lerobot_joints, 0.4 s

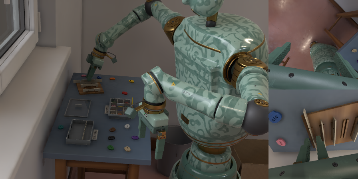R joints 65 102 -87 105 94 -42 -154, 375 -581 36, 35 -5 -94, 14 99 0, 16. L joints 104 61 -86 116 132 -116 94, 455 280 190, -1 0 -100, 0 -100 0, 110. Torso joints 249. Base. Camera 963 1216 868, -39 -82 -42, -92 39 7
{"right_j1.pos": 64.8, "right_j2.pos": 102.4, "right_j3.pos": -86.9, "right_j4.pos": 104.7, "right_j5.pos": 93.6, "right_j6.pos": -42.2, "right_j7.pos": -153.9, "right_grip.pos": 15, "left_j1.pos": 103.6, "left_j2.pos": 61.0, "left_j3.pos": -86.4, "left_j4.pos": 116.3, "left_j5.pos": 132.2, "left_j6.pos": -115.8, "left_j7.pos": 93.9, "left_grip.pos": 100, "t1.pos": 249.3, "forward.pos": 0.0, "left.pos": 0.0, "turn_left.pos": 0.0}

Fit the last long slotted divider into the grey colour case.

{"right_j1.pos": 64.3, "right_j2.pos": 101.6, "right_j3.pos": -87.6, "right_j4.pos": 104.0, "right_j5.pos": 92.7, "right_j6.pos": -40.9, "right_j7.pos": -153.9, "right_grip.pos": 0, "left_j1.pos": 103.6, "left_j2.pos": 61.0, "left_j3.pos": -86.4, "left_j4.pos": 116.3, "left_j5.pos": 132.2, "left_j6.pos": -115.8, "left_j7.pos": 93.9, "left_grip.pos": 100, "t1.pos": 249.3, "forward.pos": 0.1, "left.pos": 0.0, "turn_left.pos": 0.0}
